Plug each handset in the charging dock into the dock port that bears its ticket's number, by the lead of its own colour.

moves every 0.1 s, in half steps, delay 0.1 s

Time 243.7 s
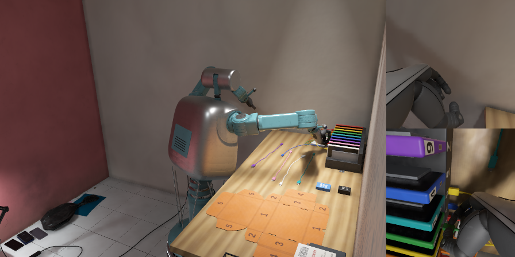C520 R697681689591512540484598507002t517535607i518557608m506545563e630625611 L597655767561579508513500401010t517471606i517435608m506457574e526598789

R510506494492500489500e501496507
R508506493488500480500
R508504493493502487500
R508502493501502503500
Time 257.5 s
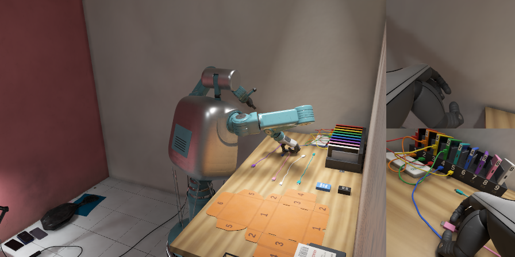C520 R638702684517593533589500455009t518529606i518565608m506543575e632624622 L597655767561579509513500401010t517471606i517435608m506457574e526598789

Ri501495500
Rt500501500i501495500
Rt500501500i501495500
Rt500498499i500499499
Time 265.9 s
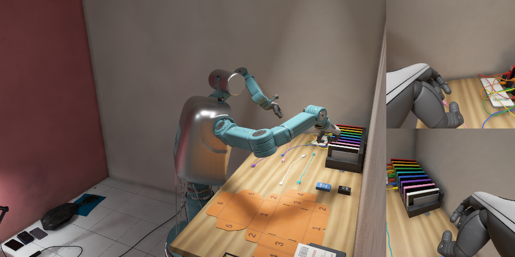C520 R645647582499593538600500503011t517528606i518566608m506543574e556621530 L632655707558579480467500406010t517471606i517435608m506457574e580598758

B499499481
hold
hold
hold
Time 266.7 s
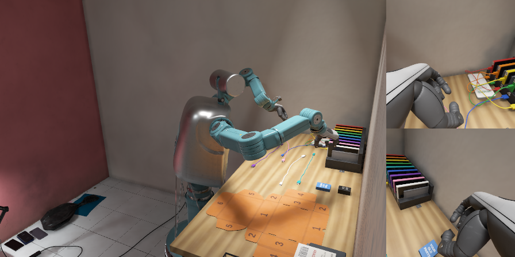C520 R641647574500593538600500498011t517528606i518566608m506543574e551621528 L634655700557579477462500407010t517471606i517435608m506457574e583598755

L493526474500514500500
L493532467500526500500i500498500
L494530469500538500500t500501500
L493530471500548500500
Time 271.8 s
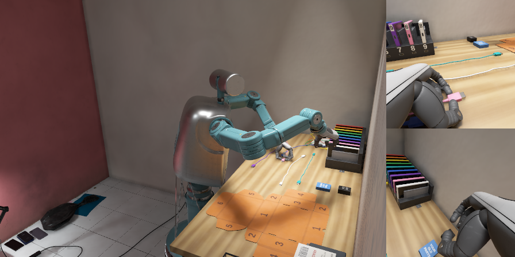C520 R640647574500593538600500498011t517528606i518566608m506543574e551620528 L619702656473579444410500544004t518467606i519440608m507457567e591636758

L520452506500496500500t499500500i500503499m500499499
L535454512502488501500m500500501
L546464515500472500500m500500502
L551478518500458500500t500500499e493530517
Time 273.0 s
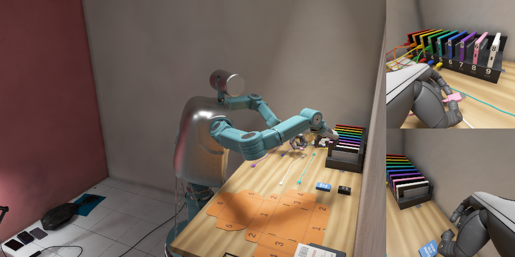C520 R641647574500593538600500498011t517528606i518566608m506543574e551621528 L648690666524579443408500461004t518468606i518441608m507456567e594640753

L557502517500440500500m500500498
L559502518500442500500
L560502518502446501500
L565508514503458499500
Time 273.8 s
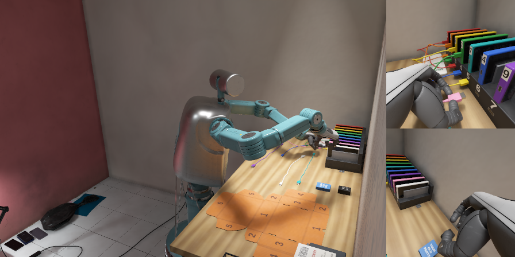C520 R641647574500593537600500498011t517528606i518566608m506543574e551621528 L675693673554579470451500413004t518468606i518441608m507456565e601645727

L520522492
L512514495i501504498
Lt500499499m500500501
Lm500500502
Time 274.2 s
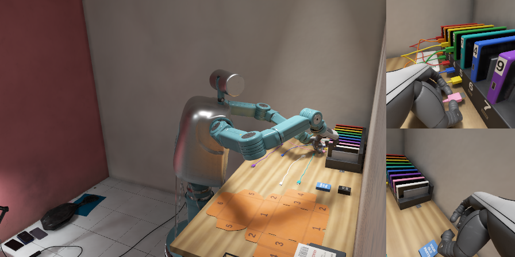C520 R640647574500593538600500498011t517528606i518566608m506543574e551621528 L680698671554579470451500413004t518467606i518441608m507456565e601648721

hold
Lm500500502
L504498497500496500500
L511498497503490499500
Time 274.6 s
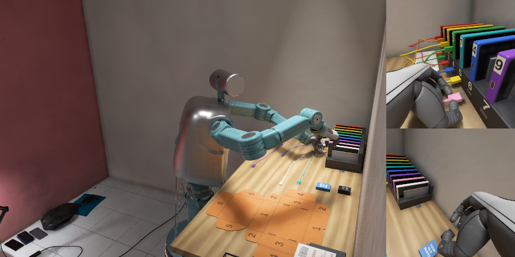C520 R640647574500593538600500498011t517528606i518566608m506543574e551621528 L680699671554579470451500413004t518468606i519441608m507456567e600648721

L512498495504488500500
L509500496
L506500497
hold
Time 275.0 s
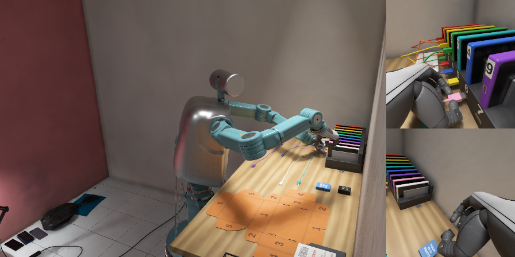C520 R640647574500593538600500498011t517528606i518566608m506543574e551621528 L683698671556579475457502410004t518468606i519441608m507456568e600648715

L504500497
L505500496
L504500497
hold
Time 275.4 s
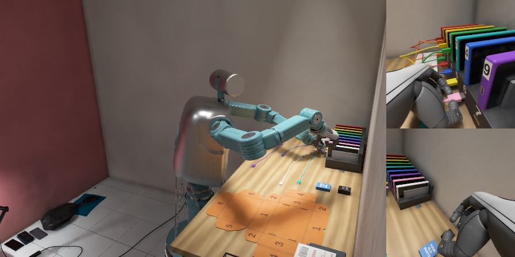C520 R640647574500593538600500498011t517528606i518566608m506543574e551621528 L683698670556579475457502410004t518468606i519441608m507456568e600648714

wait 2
Lt501499500
Lt501495498i501507496
L501502498t502486494i503515491
Lt503477487i505522484m500500499
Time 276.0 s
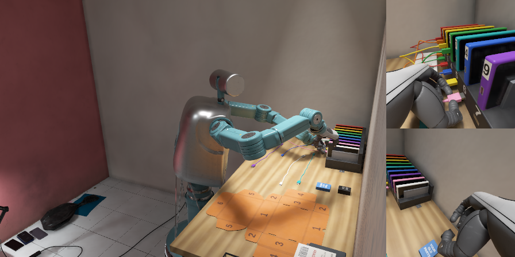C520 R640647574500593538600500498011t517528606i518566608m506543574e551621528 L683698670556579475457502410004t518468606i519441608m507456568e600648714

Lt504474483i506525481m500500497
L503502499500498500500t503473482i506525480
L504502500500494500500m500500497
L507502499500488500500m500499498
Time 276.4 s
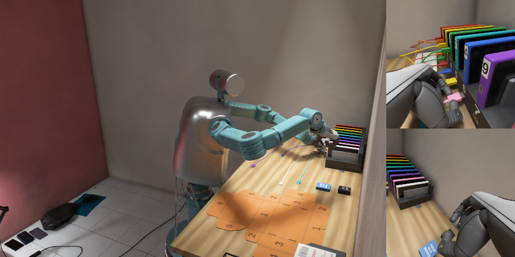C520 R640647574500593538600500498011t517528606i518566608m506543574e551621528 L683698670556579475457502410004t519468607i518441608m507456565e600648714

L505500498500482500500t504473481m500499498
L504500497500482500500
L504502497500488500500
L506502501500500500500
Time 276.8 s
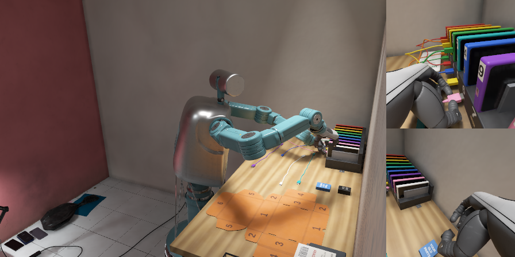C520 R640647574500593538600500498011t517528606i518566608m506543574e551621528 L684698670558579481466502406004t517467607i519441608m507455563e599648707

L509502505502520501500
L510500507502530501500
L509500505500522500500
L506502501500504500500
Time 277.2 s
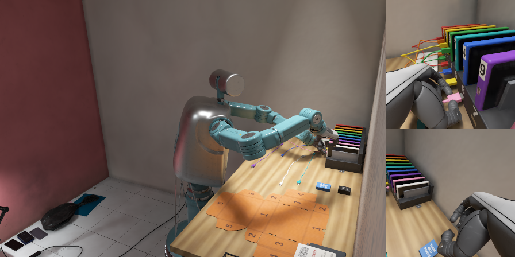C520 R640647575500593538600500498011t517528606i518566608m506543574e551621528 L684699670556579475457502410004t517467607i519441608m507455563e600648713

L506502497500484500500
L505502496500476500500
L505500498500488500500
L506500501500502500500
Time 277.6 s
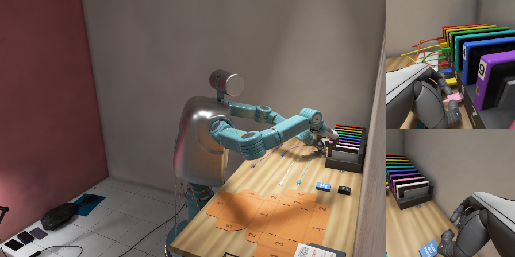C520 R640647574500593538600500498011t517528606i518566608m506543574e551621528 L684699670557579479464502407004t517467607i518441609m507455563e600648709

L508500502500506500500
hold
hold
L508500498
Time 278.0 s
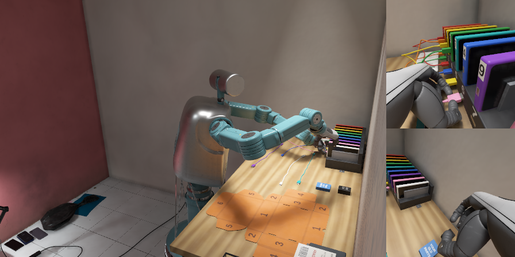C520 R640647574500593538600500498011t517528606i518566608m506543574e551621528 L684698670557579478461502408004t517467607i519441609m507455563e600648710

L511500497500502500500
L511500497
L514500496500500500500
L514500496500498500500
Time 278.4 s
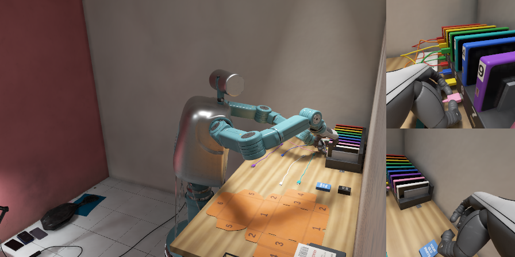C520 R640647575500593538600500498011t517528606i518566608m506543574e551621528 L684698670556579477460502408004t517467607i518441609m507455563e600648710

L514500494500496500500
hold
L510502498
hold
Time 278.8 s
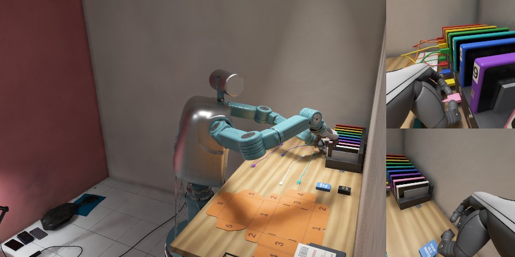C520 R640647574500593538600500498011t517528606i518566608m506543574e551621528 L685698669557579479462502407004t517467607i518441609m507455563e599648707

hold
L504502500500508500500
L502502501500514500500t503479487i504521486
L500502500t500492496i501508496
L500502500500504500500t499500500i500499500
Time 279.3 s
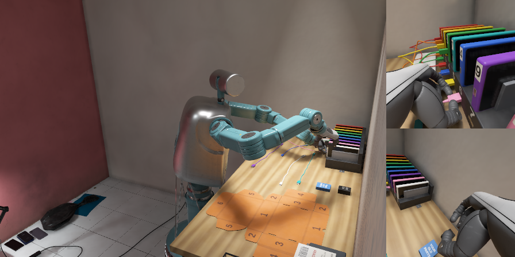C520 R640647574500593538600500498011t517528606i518566608m506543574e551621528 L685698669556579475457502410004t518467607i519441609m507455563e600648711

Lt499501500
Lt500503500i500498500
L502502501t500503500i500497500
Lt499505501i499495500
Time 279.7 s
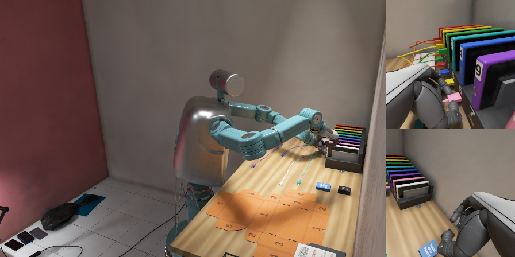C520 R640647574500593538600500498011t517528606i518566608m506543574e551621528 L685698669556579475457502410006t517469607i518440609m507455563e600648712

Lt499503500i499494500
Lt500501499i499494500
hold
L500498504i499495501
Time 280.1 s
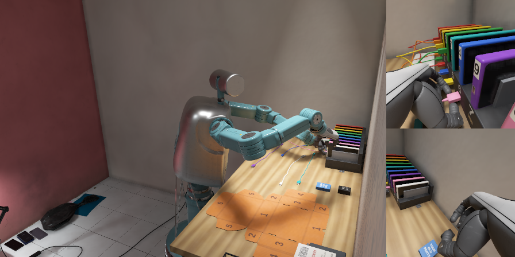C520 R640647574500593538600500498011t517528606i518566608m506543574e551621528 L685698668556579475456502410011t516472607i518437608m507455563e600648711

L492486511
L482470517
L470452523i500498501m500500501
R499500502 L459440526500502500500i500501500m500501505
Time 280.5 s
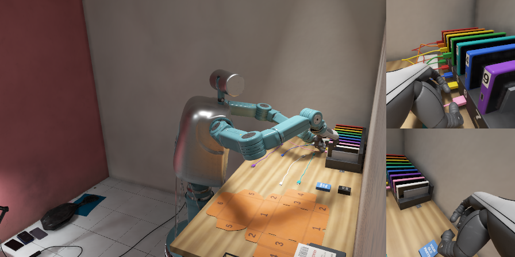C520 R641647575500593538600500498011t517528606i518566608m506543574e551621528 L681692672556579475457502410013t517472606i517432609m507455563e601644718

R495506518 L454432532499512502500t501499500i501503499m500501506
R494514537 L452430540499522502500m500500506
R490522558502502501500 L448436556497532501500i500502499m500500506
R487528572503506499500 L446446571497538501500m500500505
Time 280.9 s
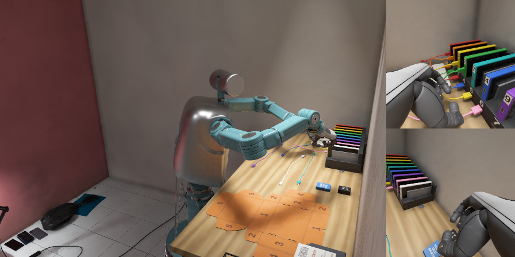C520 R640649580500593538600500498011t517528606i518566608m506543574e552621528 L672680678553579469447502415011t517471606i518435608m507456569e601638732

R484532586504510500500 L443454585499538502500m500501504
R483536600507514499500 L443458594499532502500m500500502
R488544609510518498500e544476523 L443462603499524502500
R495546613513520498500e559470534 L442466610499518502500
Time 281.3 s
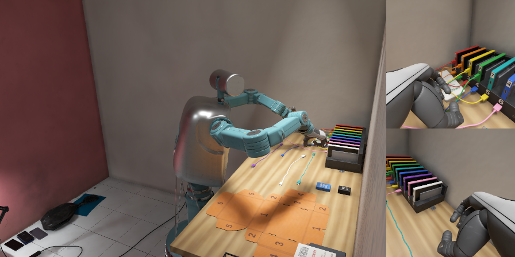C520 R636656599504591541599500490011t517528606i518566608m506543574e556619530 L660670696543579456428501431010t518470606i517435608m507456574e589632761

R504548613513522498500 L445470609499514502500
R511550612514524499500 L449474600
R521552611515524497500 L456478588500504500500
R529552608514524496500e601508587 L466484573
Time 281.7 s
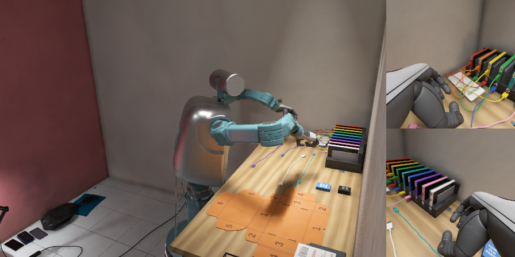C520 R638668626514586548596500472011t517528606i518566608m506543574e577614544 L647663720539579452422500437010t518471606i517435608m507456574e564630785

R537552606512524495500e597514599 L480490542
R546552601513524493500e587526605 L494498515
R555552593513522493500
R561550585512520495500
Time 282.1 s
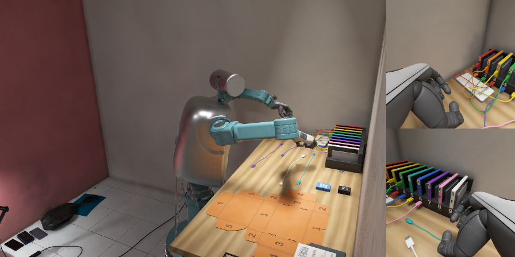C520 R646677646524582552591500459011t517528606i518566608m506543574e592617561 L644662725539579452422500437010t518471606i517435608m507456574e558631788

R563548574508514498500 L500500500
R558544560504510497500
R550542542
R537538529
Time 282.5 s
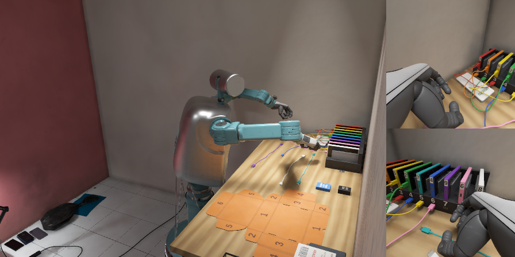C520 R659687661530579553587500451011t517528606i518566608m506543574e602627580 L644662725539579452422500437010t518471606i517435608m507456574e558630788

R520526513
R507510504
hold
hold
R513520518
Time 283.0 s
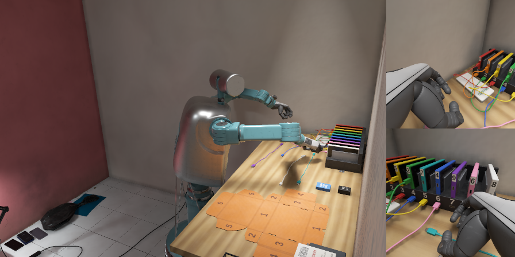C520 R662692664530579553587500450011t517528606i518566608m506543574e604631586 L644662725539579452422500437010t518471606i517435608m507456574e558630788

R525540538
R526548541500502500500
R518542530
R511530517
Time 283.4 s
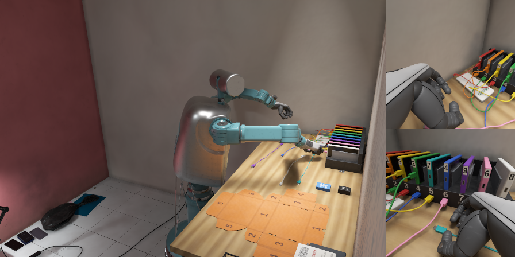C520 R666698670531579553587500450011t517528606i518566608m506543574e605636593 L645662725539579452422500437010t518471606i517435608m507456574e558630788

R507518508
R503510504
hold
hold
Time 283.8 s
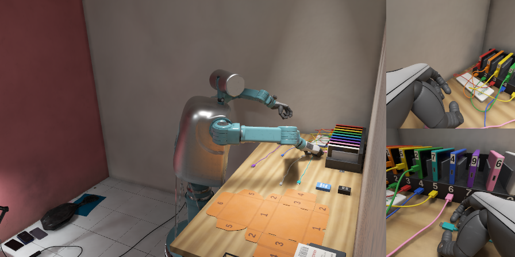C520 R668702672531579553586500449011t518528606i518566608m506543574e605640597 L644662725539579452422500437010t518471606i517435608m507456574e558630788

Rt500503500i500497500
Rt500505500i500495500
hold
Ri500495500
Ri500496500
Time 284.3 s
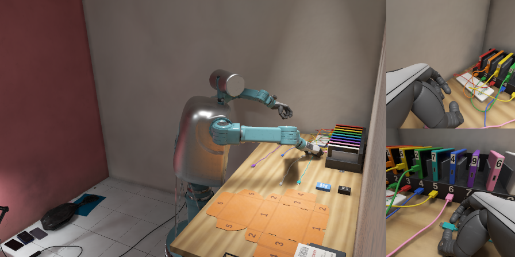C520 R668702672531579553586500449005t518532606i518562607m506543574e605640597 L644662725539579452422500437010t518471606i517435608m507456574e558630788

Ri500496500
R498504499t499502500i500496500
Rt499498500i500500501
Rt499501499i500499499m500500499
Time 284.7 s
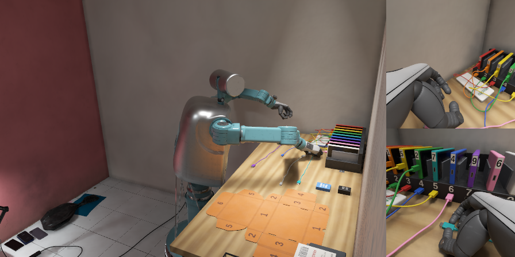C520 R668702672531579553586500449002t518534606i518558608m506543574e605640597 L644662725539579452422500437010t518471606i517435608m507456574e558630788

Rt500502499i500498499m500500497
Rt500503499i500497499
Rm500500497
Rt500503499m500500497
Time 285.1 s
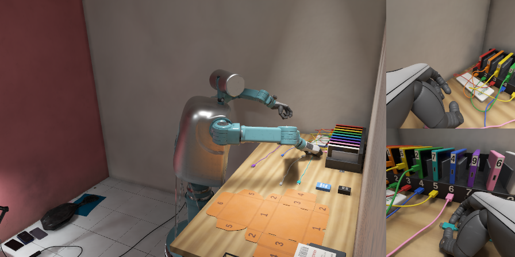C520 R668703672531579553586500449002t518534606i518558607m506543572e605640597 L644662725539579452422500437010t518471606i517435608m507456574e558630788

Rm500500497
Ri500497499m500500497
R498502499t500504499i501496499m500500497
R494492503t500505498i501494498m500500497
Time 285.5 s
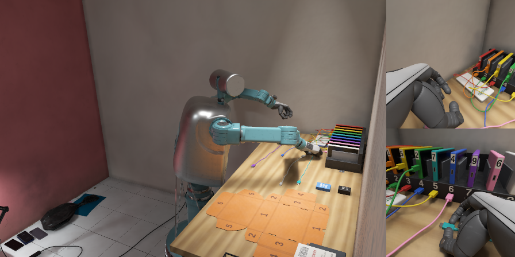C520 R668702672531579553586500449001t518534606i518558607m507543568e605640597 L644662725539579452422500437010t518471606i517435608m507456574e558630788

R489478508m500500497
R487456511m500500497
R487444511503504504500t501503499i501496498m500501498e502460501
R493444512510514512500i501497498
